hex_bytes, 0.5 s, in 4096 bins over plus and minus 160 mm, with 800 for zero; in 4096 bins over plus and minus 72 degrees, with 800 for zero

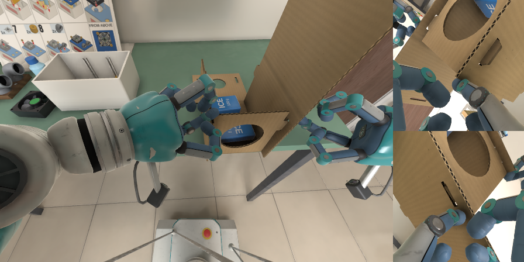R 178 196 166, -84 19 52, -28 -96 -10, 5, tips 0 1 123, 19 0 91, 0 19 91, -19 0 91. L 23 173 158, 79 30 54, -32 94 -4, 6, tips 0 0 124, 19 0 91, 0 -19 91, -19 0 91. Base. Head 0 54. Camera 322, 0 81 58, 100 0 0

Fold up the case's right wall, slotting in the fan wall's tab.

83D82B86080C8347E5F2B8007F880C800800800800800800800800800800800800800800800B84800800800800800800800800800800800800800800800800800
